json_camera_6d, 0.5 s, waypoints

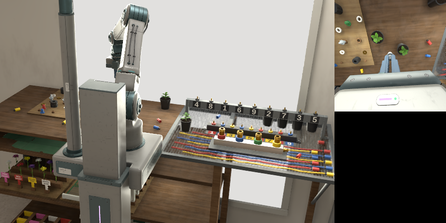R -248 -155 2251, -2 91 41, 97 12 -22, 6. Base. Camera 962, 3 -92 -40
{"arm": {"position": [-0.248, -0.155, 2.251], "rotation": [0.253, -0.389, 0.886, 0.967, 0.122, -0.223], "gripper": 0.006}, "base": [0.000, 0.000, 0.000]}

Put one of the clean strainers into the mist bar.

{"arm": {"position": [-0.064, -0.113, 2.167], "rotation": [0.244, -0.379, 0.893, 0.969, 0.121, -0.214], "gripper": 0.000}, "base": [0.000, 0.000, 0.000]}
